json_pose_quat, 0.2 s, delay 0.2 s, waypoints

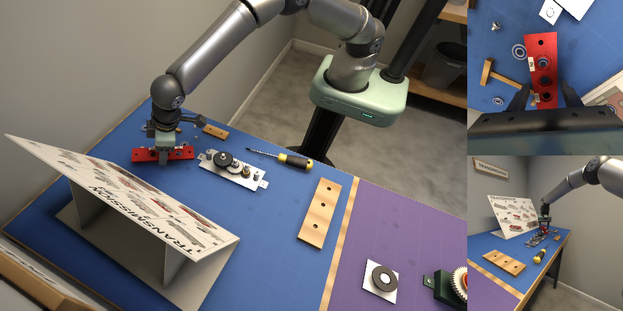R 630 -392 890, 8 -20 -98, 80 60 -6, 59. Camera 977 -17 1496, -56 -25 -79, -45 89 5
{"arm": {"position": [0.630, -0.392, 0.890], "rotation": [0.082, 0.441, 0.891, -0.073], "gripper": 0.059}}

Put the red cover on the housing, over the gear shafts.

{"arm": {"position": [0.630, -0.392, 0.887], "rotation": [0.083, 0.446, 0.888, -0.073], "gripper": 0.019}}
